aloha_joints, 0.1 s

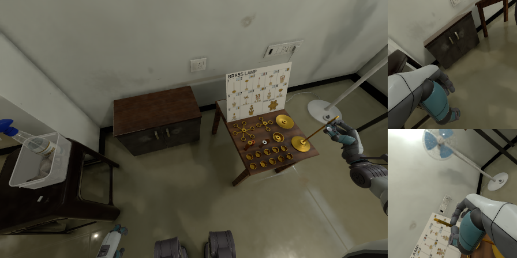R joints -7 58 13 89 49 28 109, 557 -679 636, 82 57 1, 56 -81 -15, 0, tips 22 49 133, 30 68 136, 9 54 84. L joints -22 15 9 116 21 -23 -4, 201 339 336, -1 0 -100, -100 0 1, 45, tips 21 -25 153, 30 -91 154, 6 -91 154. Torso joints 281. Base. Head -7 58. Camera 247 -10 1214, 52 -6 -85, -12 -99 0
[-0.386, 0.253, 0.161, 2.025, 0.367, -0.396, -0.075, 0.38, 0.021, -0.025, 0.153, 0.030, -0.091, 0.154, 0.006, -0.091, 0.154, -0.127, 1.004, 0.227, 1.561, 0.853, 0.496, 1.900, 0.00, 0.022, 0.049, 0.133, 0.030, 0.068, 0.136, 0.009, 0.054, 0.084, 0.281, 0.000, 0.000, 0.000, -0.122, 1.014]

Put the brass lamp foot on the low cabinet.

[-0.386, 0.255, 0.160, 2.023, 0.369, -0.394, -0.075, 0.38, 0.021, -0.025, 0.153, 0.030, -0.091, 0.154, 0.006, -0.091, 0.154, -0.204, 1.009, 0.330, 1.636, 0.876, 0.448, 1.890, 0.00, 0.026, 0.060, 0.127, 0.030, 0.055, 0.128, 0.009, 0.054, 0.084, 0.281, 0.000, 0.000, 0.000, -0.119, 1.014]
